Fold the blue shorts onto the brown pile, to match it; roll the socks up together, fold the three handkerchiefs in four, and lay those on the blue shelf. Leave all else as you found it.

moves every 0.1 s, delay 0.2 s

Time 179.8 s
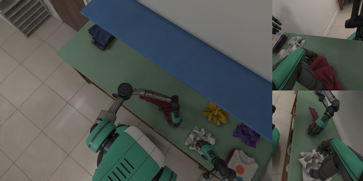C574 R600767228501600500463501593056t515512624i521582625m504582625r488582622l472584609e578724131 L564798281499600504470496595078t514496624i521397625m504410626r488418622l472424609e480743320

L499502503t500494500m500505500r500505500l500505500
L498502503t500494500m500505500r500505500l500505500
Lt500494500m500505500r500505500l500505500
L499502502t501494501m500505500r500506500l500505500
L499502502t501494501m500505500r500506500l500505500
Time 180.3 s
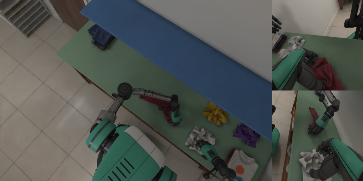C574 R600767228501600500463501593056t515512624i521582625m504582625r488582622l472584609e578724131 L564798283499600504470496595068t514491624i521397625m504419625r488427622l472434609e479743321

L499502502t501494500m500505500r500506500l500504500
L499502502m500505500r500506500l500505500
L499502503t501495500m500505500r500506500l500505500
Lt501495500m500505500r500506500l500505500
L499502502t501495500m500505500r500506500l500505500
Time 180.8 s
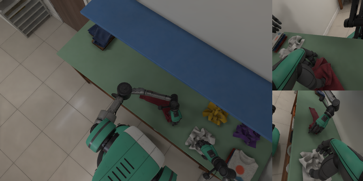C574 R600767228501600500463501593056t515512624i521582625m504582625r488582622l472584609e578724131 L564798284499600504470495595061t514487624i521397625m504426625r488435622l472441609e479743321

L499502502t501494500m500505500r500506500l501505500
L499502503m500505500r500506500l501505500
Lt501494500m500505500r500506499
L499502502t501494500m500505500r500506499l500502500
L499502502t501494500m500505500r500506500
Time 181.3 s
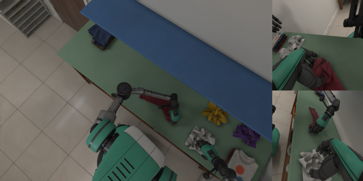C574 R600767228501600500463501593056t515512624i521582625m504582625r488582622l472584609e578724131 L563798285499600504470496595053t514483624i521397625m504434625r488444622l472449609e478743321

Lt501494500m500505500r500505500
Lt501493500m500505500
Lt501493500m500505500
Lt501497500m500506500
Lm500506500
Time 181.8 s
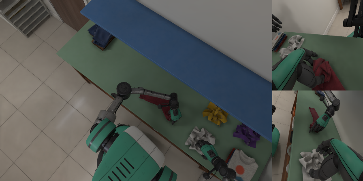C574 R600767228501600500463501593056t515512624i521582625m504582625r488582622l472584609e578724131 L563798286499600504470496595045t514479625i521397625m504441626r488452622l472451609e478743321

Lm500506499
Lm500506499
Lt501494499m500502499r499495501l499497501
Lt501484497i500505502m500502499r500475500l499479501
Lt501495499i500501500m500502500r499486501l499483501
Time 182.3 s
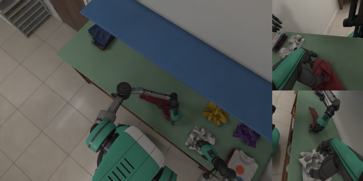C574 R600767228501600500463501593056t515512624i521582625m504582625r488582622l472584609e578724131 L563798286499600504470496595041t514479625i521397625m504450625r488453622l472451609e478743321

Li500504500m500503501r501507499l501506499
Li500503499m500503500r501507499l502510499
Li500504500r501507499l502509499
Lt500499500i500505500r500506499l501506499
Lt501500500i500505500r500505500
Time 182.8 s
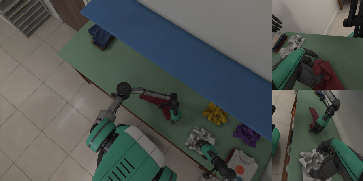C574 R600767228501600500463501593056t515512624i521582625m504582625r488582622l472584609e578724131 L563798286499600504470496595034t515476624i521402625m504452626r487446622l471446610e478743321

Li500505500r500506500
Li500505500
Li500505500
L499502501i500505500
Li500505500
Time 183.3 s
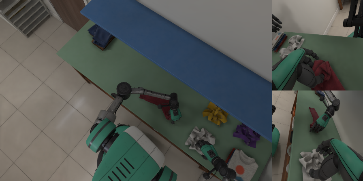C574 R600767228501600500463501593056t515512624i521582625m504582625r488582622l472584609e578724131 L563798286499600504470496595030t515477624i521410625m504453625r487452622l472451609e478743321

Li500505500
Li500505500
Li500505500
Li500505500
Li500505500
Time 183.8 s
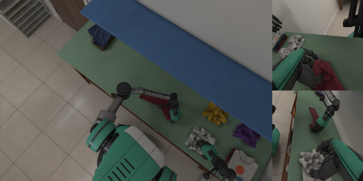C574 R600767228501600500463501593056t515512624i521582625m504582625r488582622l472584609e578724131 L563798286499600504470496595026t514476624i521417625m504453625r487453622l472452609e478744321

Li500505500
Li500505500
Li500505500
Li500505500
Li500505500
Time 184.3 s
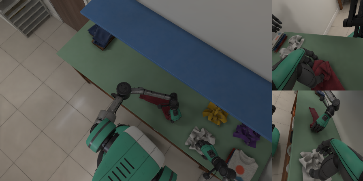C574 R600767228501600500463501593056t515512624i521582625m504582625r488582622l472584609e578724131 L563798286499600504470496595022t514476624i521425625m504453625r487453622l472452609e478744321

Li500505500
Li500505500
Li500505500
Li500505500
Li500505500
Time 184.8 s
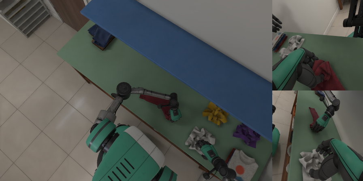C574 R600767228501600500463501593056t515512624i521582625m504582625r488582622l472584609e578724131 L563798286499600504470496595018t514476624i521433625m504453625r487453622l472452609e478744321

Li500505500
Li500505500
Li500506500
Li500506500
Li500506500
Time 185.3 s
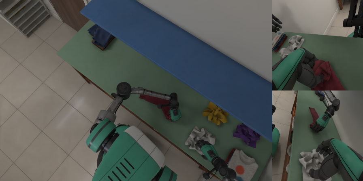C574 R600767228501600500463501593056t515512624i521582625m504582625r488582622l472584609e578724131 L563798286499600504470496595014t514476624i521441626m504453625r487453622l472452609e478744321

Li500507500
Li500507499
Lt501488499i500506498m500503499
Lt503472492i499512494m501507496
Lt501494500i500501500m500501500
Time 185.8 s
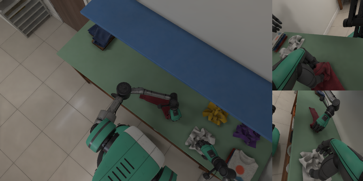C574 R600767228501600500463501593056t515512624i521582625m504582625r488582622l472584609e578724131 L563798286499600504470496595010t514476624i521449626m504453625r487453622l472452609e478744321

Lt502481495i499508497m501504498
Lt501496500i500499500m500501500
Lt502479494i499508496m500505497
Lt505464486i499515493m501509495
Lt506455478i498520489m501512493
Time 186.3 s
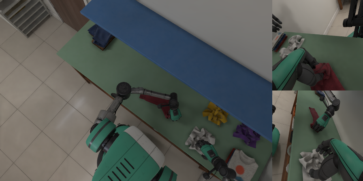C574 R600767228501600500463501593056t515512624i521582625m504582625r488582622l472584609e578724131 L563798286499600504470496595004t514472624i520453625m504453626r487453622l472452609e478743322

Lm502511493
L501501499m503511493
Lt506457479
Li497522488
L500501500i497523488
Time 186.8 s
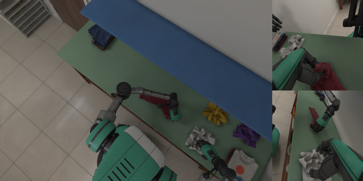C574 R600767228501600500463501593056t515512624i521582625m504582625r488582622l472584609e578724131 L563798286499600504470496595002t514469624i521452625m505453626r487453622l472452609e478743322

Lt506457478
Li497524487
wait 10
L500497501497500499500
L499492502494499498500
L499488505489499496500
L498484506486500495500
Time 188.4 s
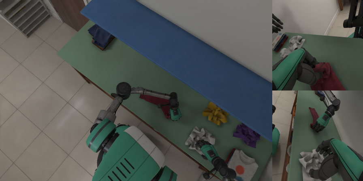C574 R600767228500600500463501593056t515512624i521582625m504582625r488582622l472584609e578724131 L563797286500600500469500595002t514468624i521452625m503452626r487453622l472452609e476744322

L497485509485500495500
L497487509485500495500
L496489512484499495500
L495490513484500495500
L494492516485500495500
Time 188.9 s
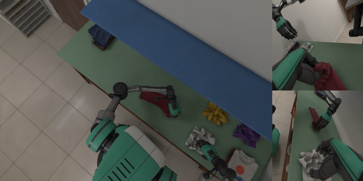C574 R600767228501600500463501593056t515512624i521582625m504582625r488582622l472584609e578724131 L562790289508597477470524592001t514468624i521451625m503452626r487453622l472452609e472749323

L494495516485500495500
L494499517485500495500
L494503517485500495500e500511496
L494506517485500495500e503511495
L494508517485500496500e506512493
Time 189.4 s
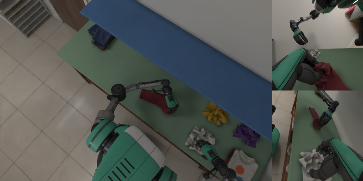C574 R600767228501600500463501593056t515512624i521582625m504582625r488582622l472584609e578724131 L560787296517586451474551582001t514467624i521450625m503451626r487453622l472452609e468756322

L495511514488500497500e508511493
L497511511491500498500
L498510507495500498500
L498508504497500499500
L499505502
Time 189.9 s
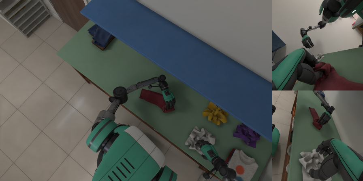C574 R600767228501600500463501593056t515512624i521582625m504582625r488582622l472584609e578724131 L558791303522572434477569569001t514467624i521450626m503451626r487453622l472452609e471761319

L499501501499500500500
L500500500
hold
hold
Lt506459480i497525487l500499500
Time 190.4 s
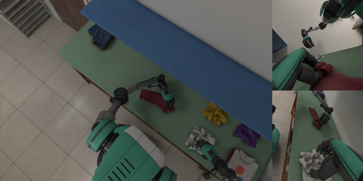C574 R600767228501600500463501593056t515512624i521582625m504582625r488582622l472584609e578724131 L557792304522571433478571567001t514467624i521450626m503451626r487453622l472452609e472762318

Lt504469487i498515493m502506495r500495500l499494501
Lt502492497i500496499m501491498r500490500l499485501
Lt500508500i499483500m501484499r500482500l500479500
Lt500512501i498482500m501486499r501486500l501486500
Lt500514501i498483499m501486500r501491499l501493499
Lt500506500i499494499m500493500r500494500l501496499
Lt500501500m500498500
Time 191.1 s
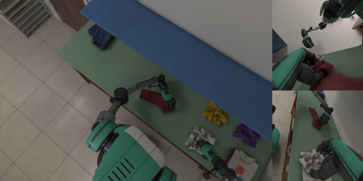C574 R600767228501600500463501593056t515512624i521582625m504582625r488582622l472584609e578724131 L557792304522571433478571567025t515473624i522433626m504434625r488435622l472431610e472762318

Li500502500
hold
Lr500499500
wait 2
L498499504504500501500t500505500i500496500m500496500r500496500l500496500
L497499509508500502500t500512500i500490500m500490500r500490500l500492500
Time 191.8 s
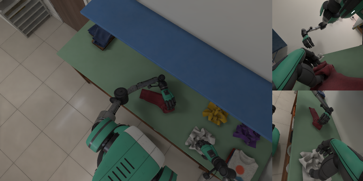C574 R600767228501600500463501593056t515512624i521582625m504582625r488582622l472584609e578724131 L557792304522571433478571567030t515476624i521430625m504431625r488430622l472428609e472762318

L495498514512500504500t500516500i500489500m500488500r500489500l500489500
L494498516515501505500t500509500m500492500
L494498517517501506500
L494499516518500506500
L495498514518499506500
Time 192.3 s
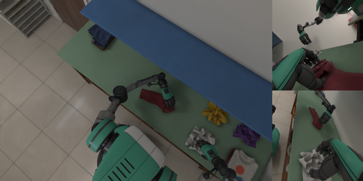C574 R600767228501600500463501593056t515512624i521582625m504582625r488582622l472584609e578724131 L555792309518581444475558577054t515488624i521420625m504419625r487419622l472417609e471758320

L496496510518499506500t500499500e492481509
L498491507517498506500e492479509
L498487504517497506500
L500484500515497505500
L501482496513498505500
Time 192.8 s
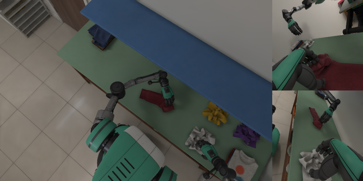C574 R600767228500600500463501593056t515512624i521582625m504582625r488582622l472584609e578724131 L553791317509596473469528591055t515488624i521419625m504418625r487418622l472416609e467749325

L503482492511498504500
L503483490509498504500
L503486491506498503500
L502490493504499502500
L501494496
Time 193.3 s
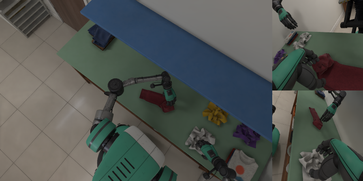C574 R600767228500600500463501593056t515512624i521582625m504582625r488582622l472584609e578725131 L553783315501600497463503593055t515488624i521419625m504418625r487418622l472416609e466739327

L500498498501500500500
hold
L500500500
hold
Li500499500r500499500l500499500
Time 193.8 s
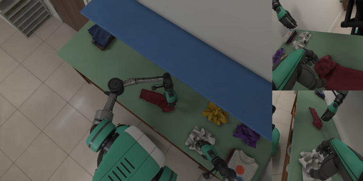C574 R600767228501600500463501593056t515512624i521582625m504582625r488582622l472584609e578725131 L554781313500600500462500593055t515488624i521419625m504418625r487418622l472416609e466738327

L501500496t500503500i500497500m500497500r500497500l500497500
L503500490501500500500l500498500
L505502484t500502500m500498500l500498500
L506505479501501501500e505498498
L506509479502501501500
L506511482
L504515486
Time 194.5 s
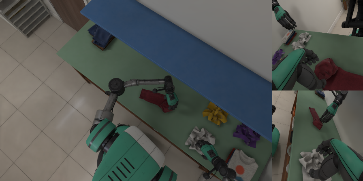C574 R600767228501600500463501593056t515512624i521582625m504582625r488582622l472584609e578725131 L556782308499600501463499593060t515491624i521416625m504416625r487415622l472413609e467738326

L503519490
L502521494
L501520498
L500515500
L499511500
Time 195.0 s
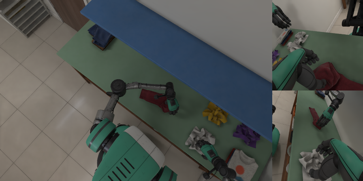C574 R600767228500600500463501593056t515512624i521582625m504582625r488582622l472584609e578724131 L558790301499600503463497593060t515491624i521416625m504416625r487415622l472413609e470741325

L500507500
hold
hold
hold
hold
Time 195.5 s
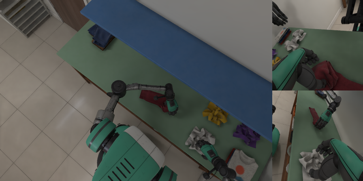C574 R600767228501600500463501593056t515512624i521582625m504582625r488582622l472584609e578724131 L558796301499600503463497593060t515491624i521416625m504416625r487415622l472413609e470744325

L499501500
hold
L500502500
hold
L500501500
L500501500
L500502500
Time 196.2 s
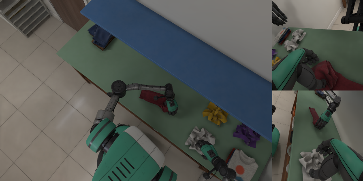C574 R600767228501600500463501593056t515512624i521582625m504582625r488582622l472584609e578724131 L558796301499600503463497593060t515491624i521416625m504416625r487415622l472413609e470744325

hold
hold
L499502500
hold
hold
L500501500
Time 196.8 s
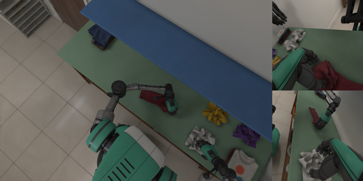C574 R600767228501600500463501593056t515512624i521582625m504582625r488582622l472584609e578724131 L558797301499600503463497593060t514491624i521416625m504416625r487415622l472413609e470744325

Lt501495500i500505500m500504500r500504500l500506500
Lt501494500i500506500m500505500r500505500
Lm500505500r500505500l500506500
Lt500495500i500505500m500505500r500505500l500506500
Lt500495500i500505500m500505500r500505500l500506500
Lm500505500r500505500l500506500
L500501499500500500500t501495500i500504500m500505500r500506500l500506500
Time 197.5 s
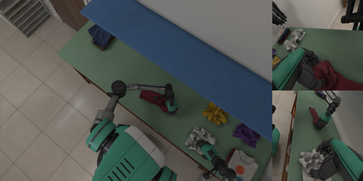C574 R600767228501600500463501593056t515512624i521582625m504582625r488582622l472584609e578724131 L558797301499600503463497593052t514489624i521422625m504422625r487421622l472421609e470744325

Lt501494500i500504500m500505500r500506500l500506500
L500502500i500504500m500505500r500506500l500505500
Lt501494500i500504500m500505500r500506500l500505500
L500502499t501493500i500504500m500505500r500506500l500505500
Li500504500m500505500r500506500l500505500
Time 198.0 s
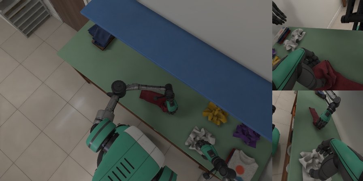C574 R600767228501600500463501593056t515512624i521582625m504582625r488582622l472584609e578724131 L558797302499600504463496593043t514488624i521429625m504430625r487430622l472430609e470744325

Lt500498500i500504500m500505500r500506500l500505500
Li500504500m500505500r500506500l501505500
Li500504500m500505500r500506500l501505500
Li500504500m500505500r500506499l500505500
Li500504500m500505500r500506499l500504500
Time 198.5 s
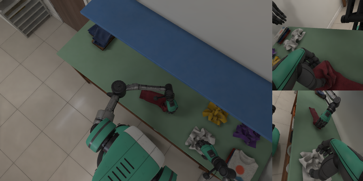C574 R600767228501600500463501593056t515512624i521582625m504582625r488582622l472584609e578724131 L558797301499600504463496593036t514488624i521435625m504437625r487439622l472438609e470744325

Li500504500m500505500r500506500l500505500
L500503500i500504500m500505500r500505500l500505500
Li500504500m500505500r500505500l500505500
L500502500i500505500m500505500r500505500l500505500
Li500505500m500506500
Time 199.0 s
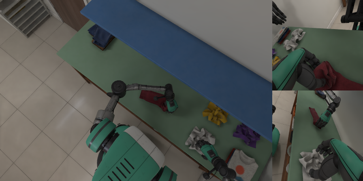C574 R600767228501600500463501593056t515512624i521582625m504582625r488582622l472584609e578724131 L558797301499600504463496593029t514488624i521442625m504446626r487449622l472447609e470745325

Li500505500m500506500
Li500505500
Li500505499
Lt501487500m500502499
Lt502470495i499510496m500506496
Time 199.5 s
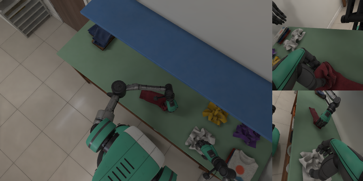C574 R600767228501600500463501593056t515512624i521582625m504582625r488582622l472584609e578724131 L558797301499600504463496593023t515488624i521448626m504452626r487453622l472451609e470744325

Lt504456487i498516492m501510494
Lt505452481i498520489m501511493
Lt505458482i497520489m502510494
hold
L500502499t505459482i497521488
